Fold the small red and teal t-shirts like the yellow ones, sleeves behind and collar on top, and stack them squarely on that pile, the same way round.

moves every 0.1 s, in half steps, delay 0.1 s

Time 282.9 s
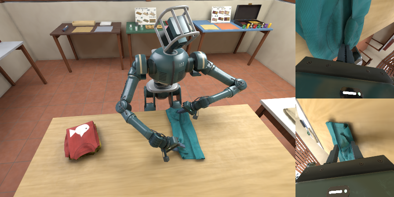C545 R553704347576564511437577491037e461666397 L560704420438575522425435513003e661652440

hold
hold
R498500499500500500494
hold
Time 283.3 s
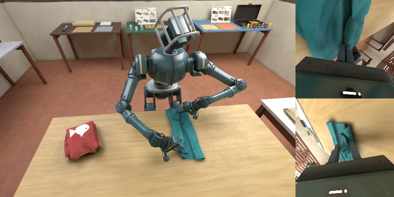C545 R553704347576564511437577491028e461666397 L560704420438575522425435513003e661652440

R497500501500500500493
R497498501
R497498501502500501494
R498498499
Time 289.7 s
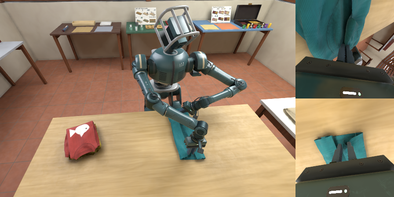C545 R567706341492598483401490487017e508642390 L560704420438575522425435513003e661652440

R511492502498498492500
R508482503498500492500
R508468503497500491500
R507458504497500491500
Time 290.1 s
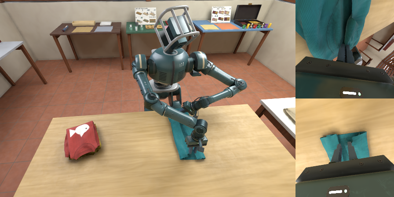C545 R569703341499598482401497486020e506641389 L560704420438575522425435513003e661652440

R504450505497498491500
R501452506497498491500
R501468503
R501490503501500498500
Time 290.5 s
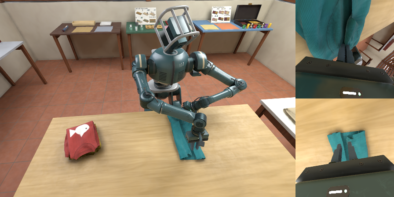C545 R570693342506598479401503485020e499637387 L560704420438576522425435513003e661652440

hold
hold
R473492504497490498504 L500500500500500500510
R448484509492478495507 L500500500500500500513
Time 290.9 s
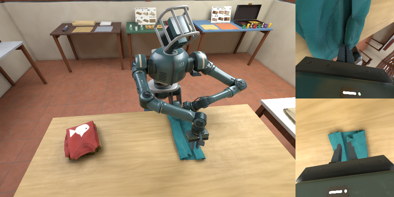C545 R568692343507598479402504482023e496636386 L560704420438575522425435513009e661652440

R438480510491474492500
R442480512493474493504 L500500500
R445482514493474496500 L506500499
R444484516492474495503 L510500499
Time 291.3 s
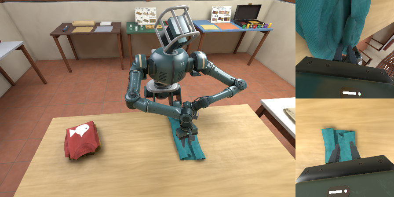C545 R555688346517595475407507463031e475636385 L560704420438575522425435513016e661652440

R446488517492474495500 L517498499
R449490516493474496503 L523498501
R450492518493474496500 L527498499
R452494519493474493504 L526496498500500500503
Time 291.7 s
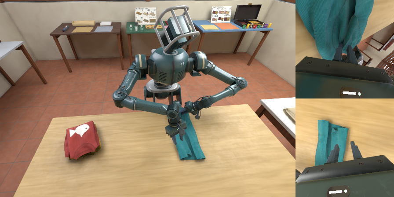C545 R543685349526593474417508445037e458636389 L565704420438576522425435513016e664650444

R454496520493474493500 L521494497
R455498521492474495504 L515494495501500498506
R459500523487472498500 L511488495503498492500
R459500523480470501504 L505478496507496486508
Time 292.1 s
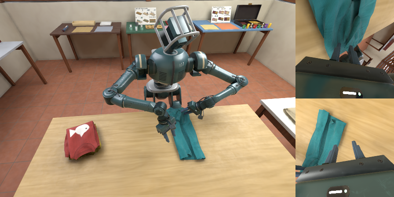C545 R534685354536589473430506428045e444637395 L569702419440577523423437512025e665649446

R460502524479470503500 L502468497508496484500e493474471
R459504526479470503505 L502464494508496484507e491474470
R461504527477470502500 L501466496509496482500
R461504527477468502504 L501472496508496481512
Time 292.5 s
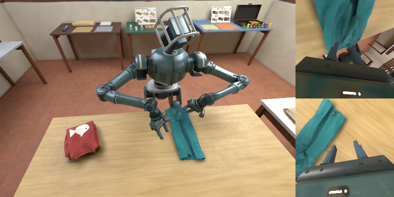C545 R525685360541585467449491414054e432638404 L569695418449582526416447505040e663644439

R462506528479468503500 L498484496505494482500
R464508529479470503504 L495492497503492481515
R464508529477470502500 L492496497503490478500
R466510530478468500505 L489496495503490478515
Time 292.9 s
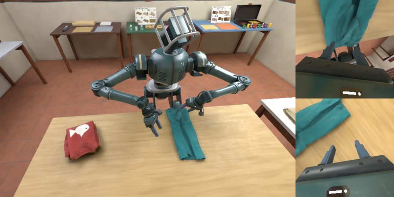C545 R518686366547580464468477408061e424638412 L568692417459588526409458500064e660641434

R467512531479468503500 L486496496503492478500
R468512534479468503504 L483496496503492478516
R470514535477468502500 L479498496503490478500
R470516535477468502505 L476498494503490478516
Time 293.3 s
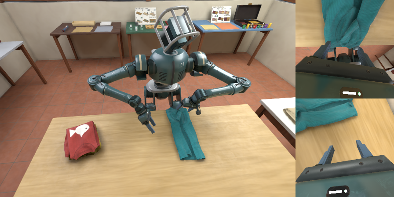C545 R510689374557574463494459409070e413637429 L564691416475593525403476491089e651638422

R473518535479468503500 L474498495502492479500
R475516534480472501500 L474498495503492481500
R486510522487482501500 L482500498503494488500
R496504507
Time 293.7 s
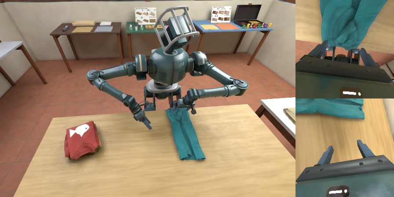C545 R505692380563569464510447416075e409636438 L560691415486595526402489485101e642636415

hold
hold
hold
hold
L501500496 B499500500
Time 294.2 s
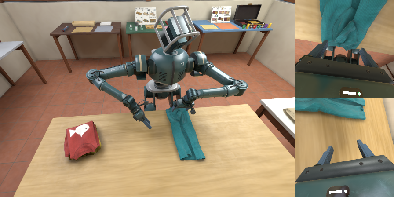C545 R505692381563569465512447416075e409636439 L559691415486595526402490485101e641636414

L500500493 B497501500
L500500493 B496501500
L498500492 B495501500
L498500489 B495501500
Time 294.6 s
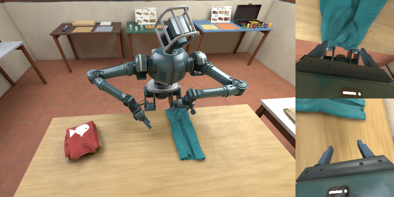C545 R505692382563570465512447416075e409636440 L560691415486595526402490485101e641636415

L499500487 B494502500
L498500484 B493502500
L498500484 B491502500
L498500482 B490502500
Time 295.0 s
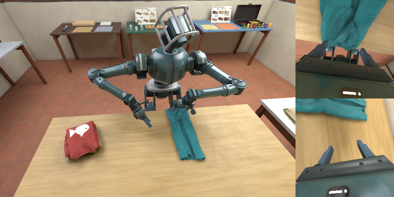C545 R505692385563570465512447416075e409636444 L559691415486595526402489485101e640636418

L497500479 B490502500
L498500477 B490503500
L499500476 B489503500
L498500474 B487503501
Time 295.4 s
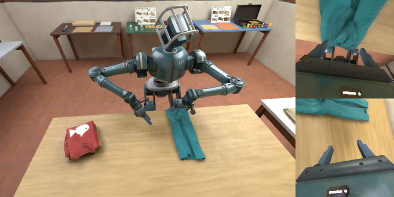C545 R506692389563569465512447416075e410636449 L559691415486595526402490485101e639636422

L495500475 B487503501
L496500473 B487503500
L498500470 B486503500
L496500469 B485503500
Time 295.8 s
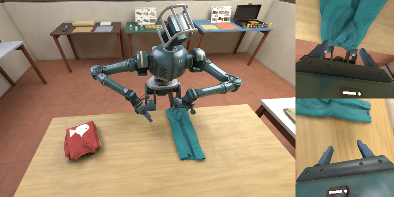C545 R506692395563570465512447416075e410636454 L559691415486595526402490485101e638636426

L496500469 B485504500
L498500467 B485504500
L498500467 B484504500
L496500469 B484504500
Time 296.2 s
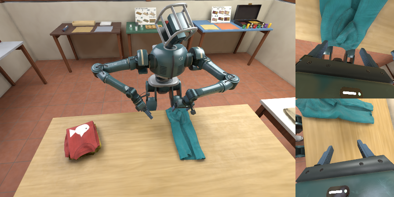C545 R507692402563570465512447416075e411636461 L559691415486595526402490485101e635636432

L495500468 B483504500
L496500466 B483504501
L496500466 B484504501
L496500466 B484504500
